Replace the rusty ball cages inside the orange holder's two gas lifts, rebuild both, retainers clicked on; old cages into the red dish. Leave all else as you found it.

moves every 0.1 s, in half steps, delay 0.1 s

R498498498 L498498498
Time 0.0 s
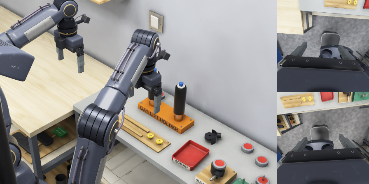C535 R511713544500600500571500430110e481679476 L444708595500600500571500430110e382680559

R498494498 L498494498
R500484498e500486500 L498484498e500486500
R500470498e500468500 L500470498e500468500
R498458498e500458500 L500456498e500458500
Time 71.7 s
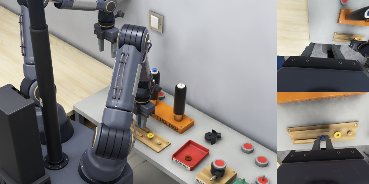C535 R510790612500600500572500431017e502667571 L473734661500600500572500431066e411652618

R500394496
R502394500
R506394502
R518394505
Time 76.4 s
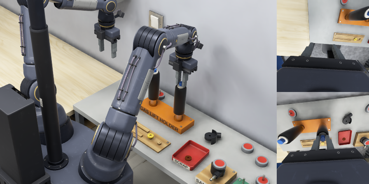C535 R550750628500600500572500431028e516665563 L473734661500600500572500431066e411652618

hold
R498494498
R500486498
R500480498
R500480498
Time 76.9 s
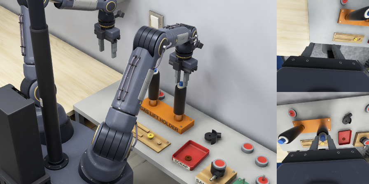C535 R550749629500600500572500431029e515665563 L473734661500600500572500431066e411652618

R500482498
hold
hold
R498498498500500500471
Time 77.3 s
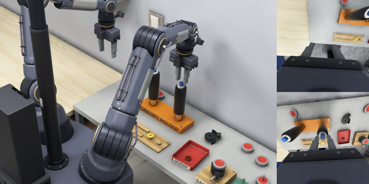C535 R551746629500600500572500431029e515665562 L473734661500600500572500431066e411652618

hold
hold
hold
hold
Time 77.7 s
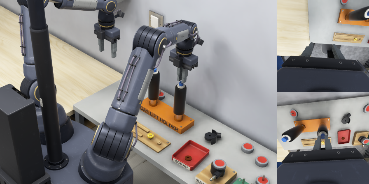C535 R550746629500600500572500431005e515665562 L473734661500600500572500431066e411652618

hold
hold
R500504498
R500512498
R500516498
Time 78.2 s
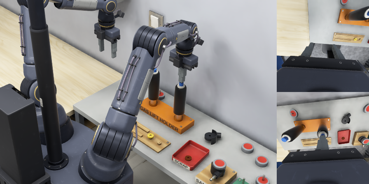C535 R550746629500600500572500431000e515665562 L473734661500600500572500431066e411652618

R498516498
R500524498
R500532498500500500500
R500532498
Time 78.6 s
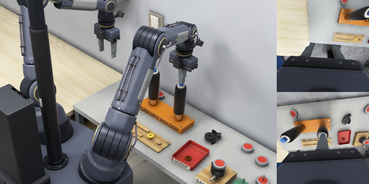C535 R550747629500600501572500431000e516665562 L472734661500600501572500431066e412652618

hold
hold
R500514498
R498496498
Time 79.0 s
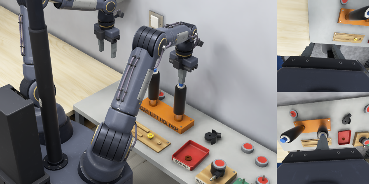C535 R550747629500600500572500431000e516665562 L472735661500600500572500431066e412652618

R496468502
R487444509
R464454526
R445480546500500500531
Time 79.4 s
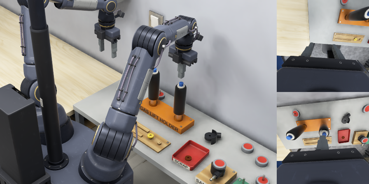C535 R549740631500600500572500431000e514664562 L473734661500600500572500431066e411652618

R434498564
R427504571
R425504569
R432502562
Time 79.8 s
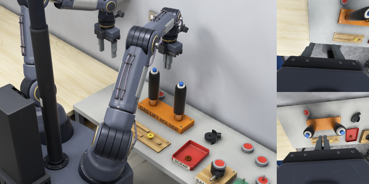C535 R534740645500600500572500431012e509668570 L473734661500600500572500431066e411652618

R445502548
R466502530
R483500513
hold
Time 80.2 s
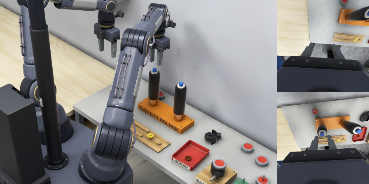C535 R523740655500600500572500431031e504675578 L473734661500600500572500431066e411652618

hold
hold
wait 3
R500510498
R500524498
